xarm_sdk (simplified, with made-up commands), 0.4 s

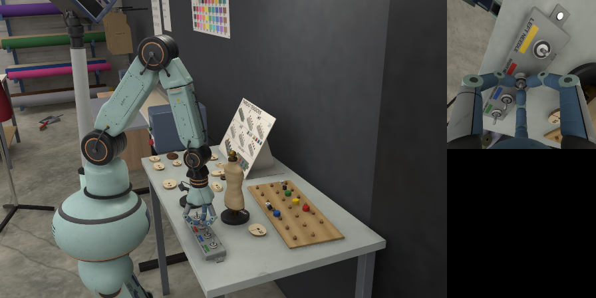R 265 -181 39, -1 0 -100, 100 -1 -1, 19, tips 0 -18 132, 15 8 132, -15 8 132. Base. Camera -75 -1384 782, 32 88 -35, 93 -35 -5
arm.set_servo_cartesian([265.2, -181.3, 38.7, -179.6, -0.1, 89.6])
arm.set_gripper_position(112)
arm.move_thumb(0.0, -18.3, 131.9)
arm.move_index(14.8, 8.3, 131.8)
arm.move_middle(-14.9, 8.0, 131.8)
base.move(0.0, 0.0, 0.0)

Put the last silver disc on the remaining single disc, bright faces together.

arm.set_servo_cartesian([265.3, -181.3, 32.8, -179.6, 0.0, 89.6])
arm.set_gripper_position(24)
arm.move_thumb(0.0, -14.3, 129.8)
arm.move_index(9.7, 4.5, 127.9)
arm.move_middle(-9.8, 4.6, 128.7)
base.move(0.1, 0.0, 0.0)
